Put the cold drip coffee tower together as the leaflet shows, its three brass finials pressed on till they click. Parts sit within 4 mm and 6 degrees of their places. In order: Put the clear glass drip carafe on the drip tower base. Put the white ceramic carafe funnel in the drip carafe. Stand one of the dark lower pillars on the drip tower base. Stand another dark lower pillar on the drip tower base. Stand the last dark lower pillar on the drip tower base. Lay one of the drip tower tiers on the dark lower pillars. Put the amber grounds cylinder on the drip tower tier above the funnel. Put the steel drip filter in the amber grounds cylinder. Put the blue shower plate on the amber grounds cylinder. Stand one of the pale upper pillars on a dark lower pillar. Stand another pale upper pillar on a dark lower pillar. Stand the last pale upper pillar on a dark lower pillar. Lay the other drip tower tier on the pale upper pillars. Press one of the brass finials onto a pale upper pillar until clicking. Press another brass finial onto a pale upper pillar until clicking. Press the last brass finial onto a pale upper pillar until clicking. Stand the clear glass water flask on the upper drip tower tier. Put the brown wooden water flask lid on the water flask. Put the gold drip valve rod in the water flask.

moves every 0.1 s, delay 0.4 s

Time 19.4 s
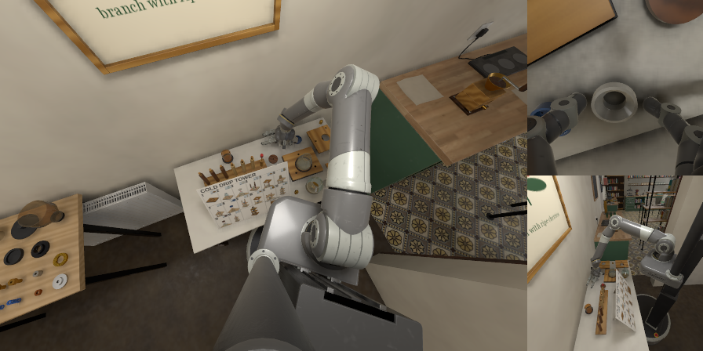C569 R527742400502599514401500515072t500451676i530624658m500547678r470624657e556591346 E517569

Rt500507498i500497503m500488497r500495504
Rt500511497i500492506m500481495r500493506
Ri500491508r500492506
R500498499t500512497i500492506m500481495r500492506
R502493498i500492506r500492506
R504486495i500492505r500492505
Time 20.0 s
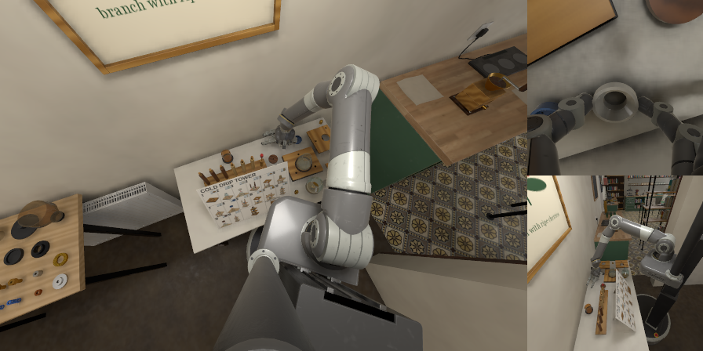C569 R527742400502599514401500515052t500461676i530624658m500536678r470623659e556591346 E517569

R510477487i500492505r500492505
R516469478i500492505r500492505
R521464471i500492504r500492505
R525462466r500492504
R527462464
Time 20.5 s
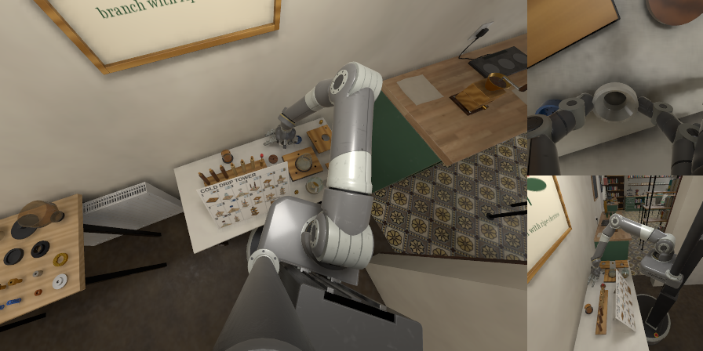C569 R528739399502599514401500515051t500462676i530610669m500536678r470610668e556587345 E517569

R527463464i500495502
R528465463r500497501
R528468462
R527479463
R524491467
